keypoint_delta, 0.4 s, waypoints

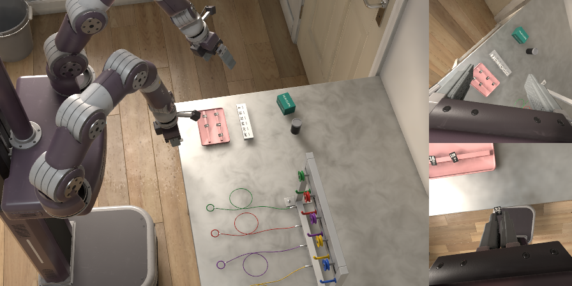R -115 1637 1019, 13 99 2, 23 -1 -97, 9. L 24 1451 1198, 47 88 -1, 70 -38 -61, 94. Camera 1695, 1 85 53, 100 -1 0

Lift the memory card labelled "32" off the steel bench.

R495490507518498500518497509 L516501499406550539508484431
